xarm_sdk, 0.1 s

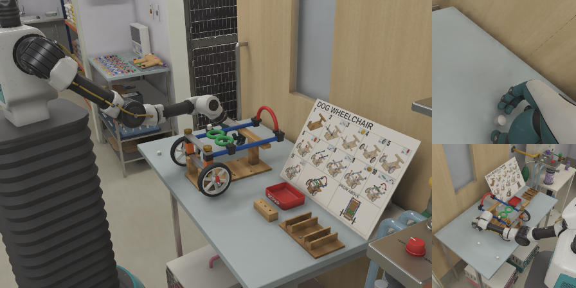R 653 -299 17, 0 0 -100, 95 -31 0, 35, tips 15 22 125, 24 72 126, 6 72 125, -10 40 66, -21 39 60. Base. Camera -383 -1444 734, 58 70 -42, 76 -65 -5
arm.set_servo_cartesian([653.2, -298.5, 16.7, 179.8, -0.2, 71.9])
arm.set_gripper_position(308)
arm.move_thumb(14.8, 22.1, 124.5)
arm.move_index(23.9, 72.0, 125.6)
arm.move_middle(6.0, 71.8, 125.4)
arm.move_ring(-9.8, 40.2, 66.0)
arm.move_little(-21.2, 38.7, 60.0)
base.move(0.0, 0.0, 0.0)

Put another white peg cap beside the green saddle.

arm.set_servo_cartesian([653.0, -299.0, 16.5, 179.8, -0.2, 71.9])
arm.set_gripper_position(210)
arm.move_thumb(14.8, 29.1, 124.5)
arm.move_index(23.9, 66.0, 125.6)
arm.move_middle(6.0, 66.8, 125.4)
arm.move_ring(-9.8, 40.3, 65.7)
arm.move_little(-20.9, 38.6, 60.0)
base.move(0.0, -0.1, 0.0)
